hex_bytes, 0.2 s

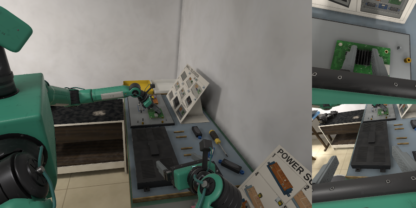R 78 440 490, -33 34 88, 94 0 35, 110. L 32 626 1165, 70 71 12, 17 1 -99, 29. Base. Camera 684, 1 45 89, 100 -3 0

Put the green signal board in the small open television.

800800800800800800000800800800800800800FF3800800800
